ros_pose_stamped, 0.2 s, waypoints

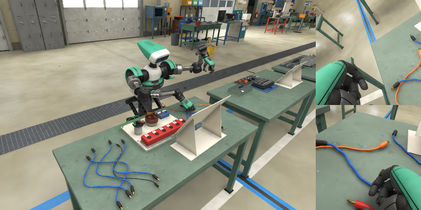R 484 143 18, -4 48 -87, 100 7 0, 11, tips 17 28 106, 18 65 107, 6 43 74, -10 40 65, -22 39 60. L 466 330 324, -1 -1 -100, -99 -14 1, 16, tips 18 -25 106, 17 -68 108, 6 -44 74, -10 -40 66, -21 -39 60. Base. Camera 1496 -1105 917, -67 56 -48, 63 78 4
right_pose: {position: {x: 0.4837, y: 0.1429, z: 0.0178}, orientation: {x: -0.659, y: -0.709, z: -0.170, w: 0.185}}
right_gripper: {position: 0.0110}
right_thumb: {thumb_x: 0.0171, thumb_y: 0.0283, thumb_z: 0.1063}
right_index: {index_x: 0.0176, index_y: 0.0654, index_z: 0.1071}
right_middle: {middle_x: 0.0063, middle_y: 0.0432, middle_z: 0.0742}
right_ring: {ring_x: -0.0099, ring_y: 0.0403, ring_z: 0.0654}
right_little: {little_x: -0.0219, little_y: 0.0391, little_z: 0.0596}
left_pose: {position: {x: 0.4664, y: 0.3299, z: 0.3240}, orientation: {x: 0.755, y: -0.656, z: 0.002, w: 0.007}}
left_gripper: {position: 0.0158}
left_thumb: {thumb_x: 0.0176, thumb_y: -0.0252, thumb_z: 0.1060}
left_index: {index_x: 0.0174, index_y: -0.0680, index_z: 0.1077}
left_middle: {middle_x: 0.0064, middle_y: -0.0439, middle_z: 0.0739}
left_ring: {ring_x: -0.0100, ring_y: -0.0402, ring_z: 0.0662}
left_little: {little_x: -0.0214, little_y: -0.0391, little_z: 0.0597}
base: {forward: 0.0000, left: 0.0000, turn_left: 0.000}

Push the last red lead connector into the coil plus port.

right_pose: {position: {x: 0.4819, y: 0.1470, z: 0.0098}, orientation: {x: -0.678, y: -0.694, z: -0.169, w: 0.173}}
right_thumb: {thumb_x: 0.0171, thumb_y: 0.0278, thumb_z: 0.1065}
right_index: {index_x: 0.0175, index_y: 0.0660, index_z: 0.1071}
right_middle: {middle_x: 0.0063, middle_y: 0.0433, middle_z: 0.0742}
right_ring: {ring_x: -0.0100, ring_y: 0.0402, ring_z: 0.0652}
right_little: {little_x: -0.0214, little_y: 0.0392, little_z: 0.0590}
left_pose: {position: {x: 0.4665, y: 0.3293, z: 0.3238}, orientation: {x: 0.758, y: -0.652, z: 0.002, w: 0.006}}
left_gripper: {position: 0.0159}
left_thumb: {thumb_x: 0.0175, thumb_y: -0.0255, thumb_z: 0.1060}
left_index: {index_x: 0.0175, index_y: -0.0681, index_z: 0.1076}
left_middle: {middle_x: 0.0064, middle_y: -0.0438, middle_z: 0.0742}
left_ring: {ring_x: -0.0101, ring_y: -0.0400, ring_z: 0.0654}
left_little: {little_x: -0.0208, little_y: -0.0392, little_z: 0.0589}
base: {forward: 0.0001, left: 0.0003, turn_left: 0.000}
